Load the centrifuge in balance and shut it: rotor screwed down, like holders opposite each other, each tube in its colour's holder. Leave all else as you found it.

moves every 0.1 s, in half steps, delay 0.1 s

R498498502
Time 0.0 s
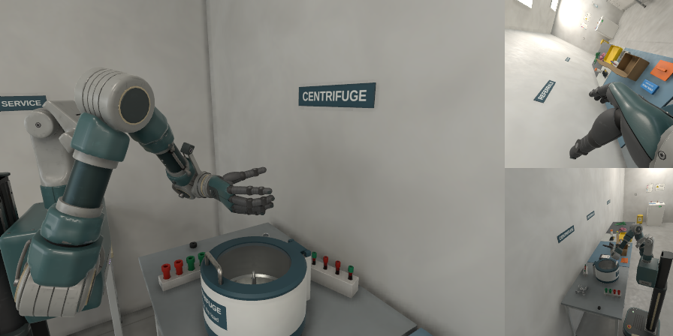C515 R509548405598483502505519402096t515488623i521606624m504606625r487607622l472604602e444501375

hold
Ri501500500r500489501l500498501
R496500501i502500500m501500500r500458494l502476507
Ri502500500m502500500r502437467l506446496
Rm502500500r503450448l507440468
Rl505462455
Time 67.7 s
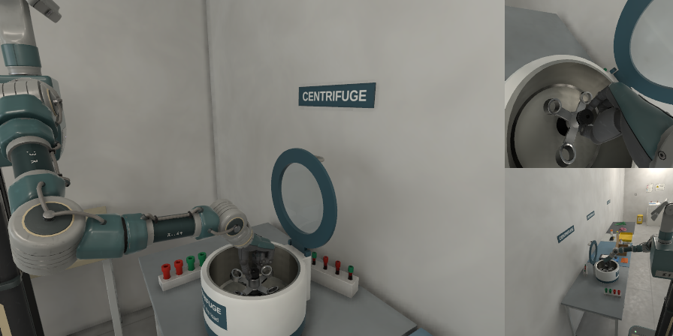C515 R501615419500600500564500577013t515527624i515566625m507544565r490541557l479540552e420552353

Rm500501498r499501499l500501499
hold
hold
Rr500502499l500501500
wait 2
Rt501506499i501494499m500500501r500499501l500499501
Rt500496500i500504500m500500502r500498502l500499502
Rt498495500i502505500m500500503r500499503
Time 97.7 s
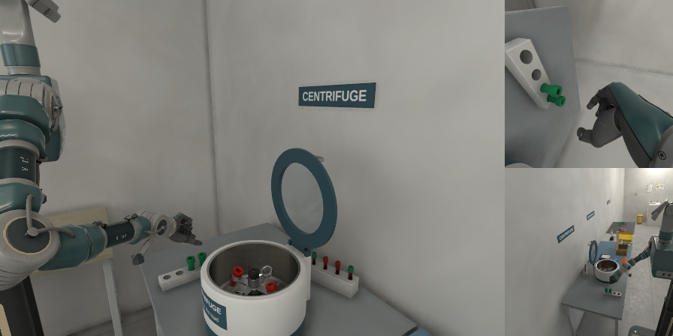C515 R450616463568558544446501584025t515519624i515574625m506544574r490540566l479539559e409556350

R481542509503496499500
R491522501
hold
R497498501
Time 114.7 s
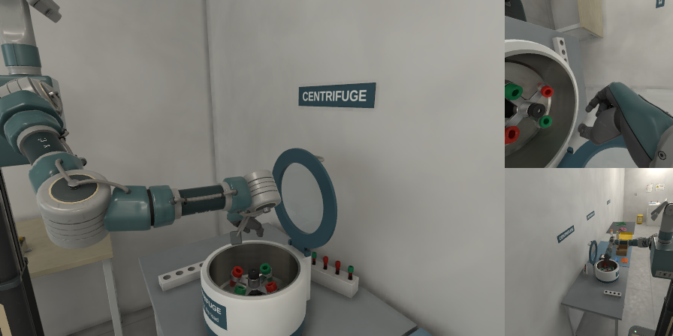C515 R498583425536577553417500556011t515528623i516565625m506543573r490541565l479539559e431539352

R448414492513488492500i499503501r500500501l500500501e473448447
R452432493511490493500
R460456494
R470476495
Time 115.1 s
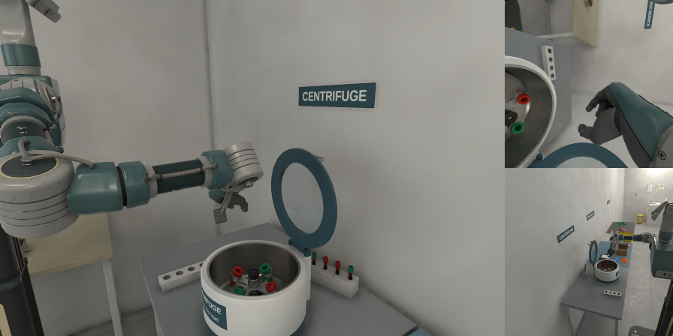C515 R489568423536571561414501551015t515526624i515568626m506543574r490541566l478539560e425529343

R484490497502500501500
hold
hold
hold
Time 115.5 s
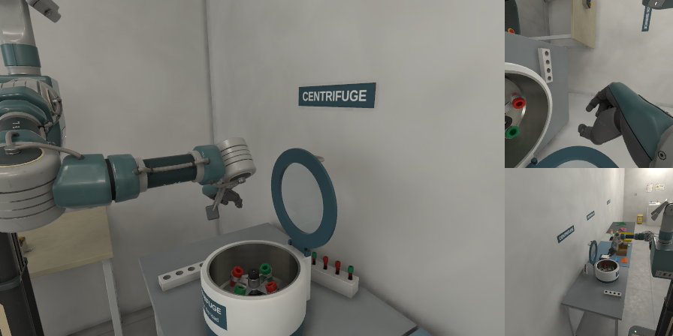C515 R487567423536570561414500551016t515526624i515568626m506543574r490541566l478539560e424527341

R496500501
B501497500
B503492500
B506485500
B509479500
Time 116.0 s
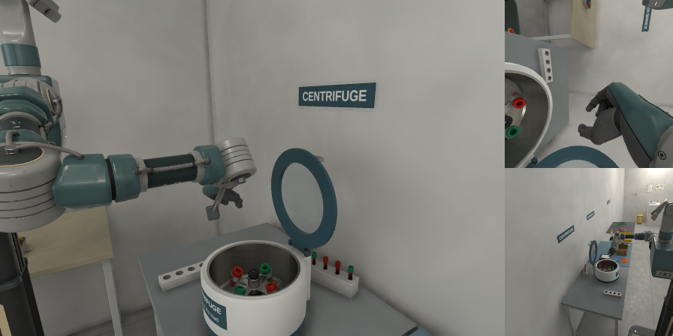C515 R488567422536570561414500551016t515526624i515568626m506543574r490541566l478539560e426527339

B511473500
B513468500
B515464500
B516461500
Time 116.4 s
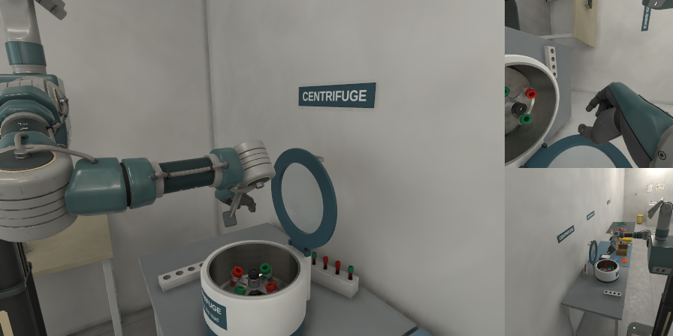C515 R498567413536570561414500551016t515526624i515568626m506543574r490541566l478539560e437527330

B517458500
B518455500
B520453500
B520452500
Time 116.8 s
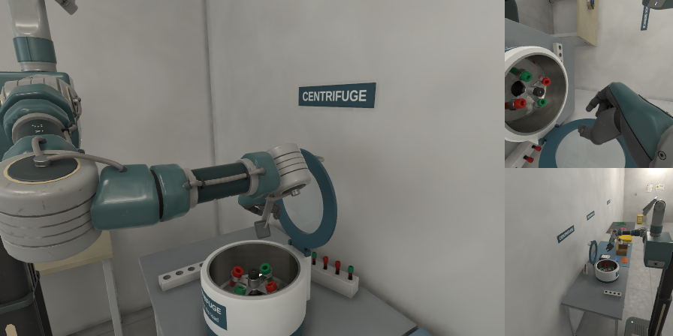C515 R513567401536570561414500551016t515526624i515568626m506543574r490541566l478539560e453527318

B520452500
B519452500
B519454500
B518456500
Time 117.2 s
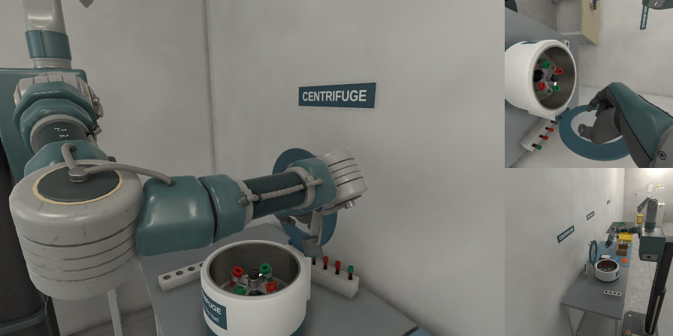C515 R531567387536571561414500551016t515526624i515568626m506543574r490541566l478539560e469527304

B517459500
B515463501
B514467501
B512472500
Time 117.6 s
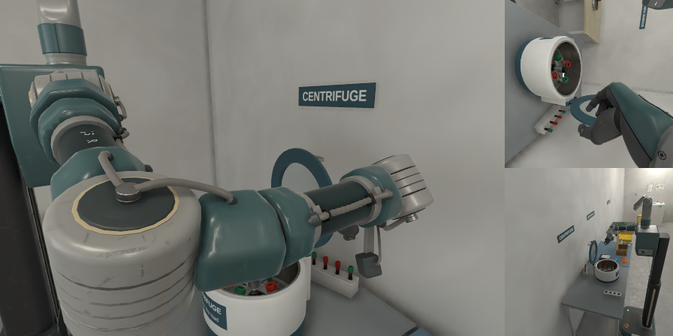C515 R545567376536570561414500551016t515526624i515568626m506543574r490541566l478539560e483527293

B509477500
B507483500
B504489500
B502495500
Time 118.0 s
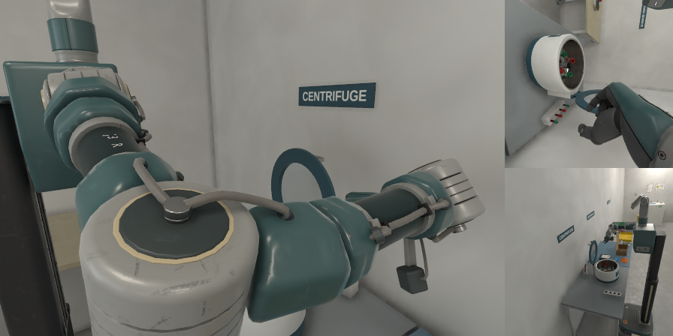C515 R552567370536570561414500551016t515526624i515568626m506543574r490541566l478539560e489527288

hold
hold
hold
hold
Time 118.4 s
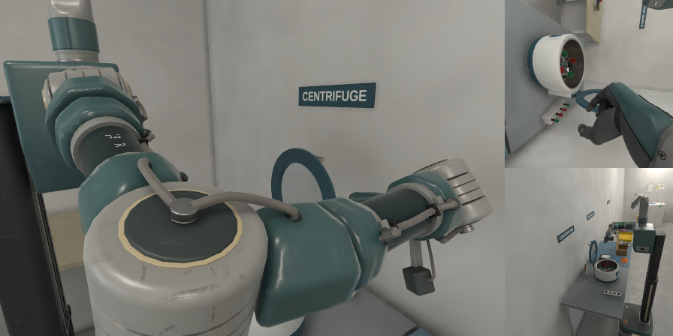C515 R552567370536571561414500550016t515526624i515568626m506543574r490541566l478539560e490527288

R498500499
R497506501e500508500
R496518501e500522500
R496534501e500538500
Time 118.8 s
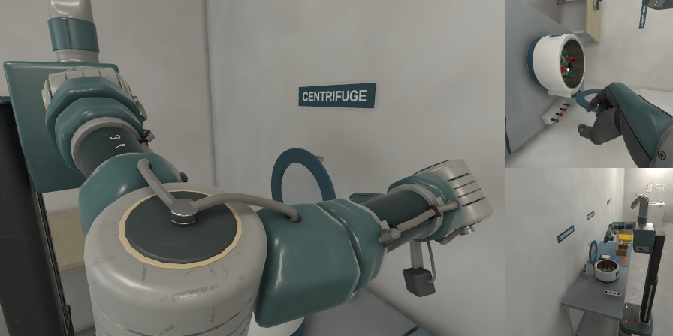C515 R553568370536570561414500551016t515526624i515568626m506543574r490541566l478539560e490529288

R496546501e499550502
R497556501e499554504
R497550501e499548502
R497542501e500544500
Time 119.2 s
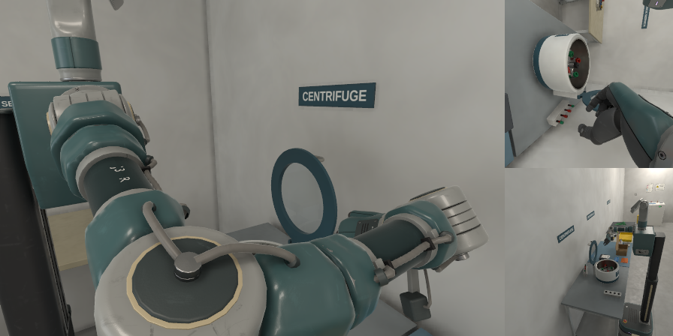C515 R553579369536570561414500550016t515526624i515568626m506543574r490541566l478539560e490539288

R496540501e500544500
R496540501e500544500
R497536501e502542501
R497526501e503534499
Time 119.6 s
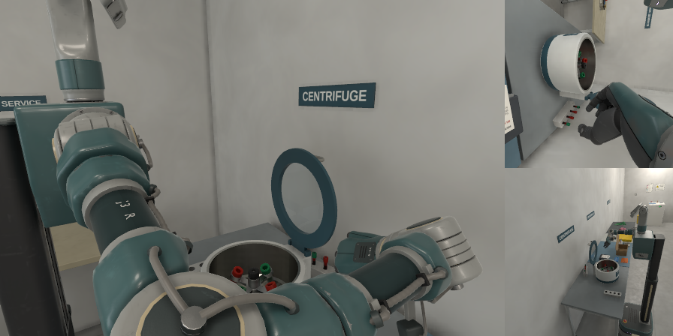C515 R552588369536570561414500551016t515526624i515568626m506543574r490541566l478539560e490548288

hold
hold
hold
hold
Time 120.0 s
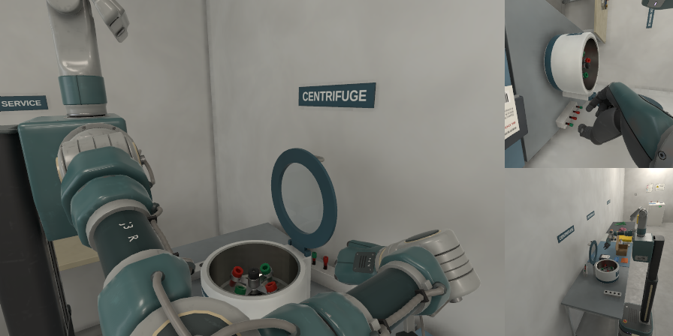C515 R553590369536570561414500551016t515526624i515568626m506543574r490541566l478539560e490550288

hold
R506496513
R517492531
R530494556503500497500
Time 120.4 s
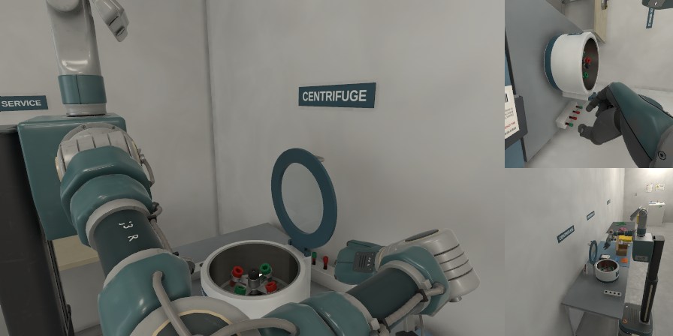C515 R554590371536570561414500551016t515526624i515568626m506543574r490541566l478539560e492553290

R538498579508500496500
R540510599510500495500
R540520611511500493500
R536534617511500491500
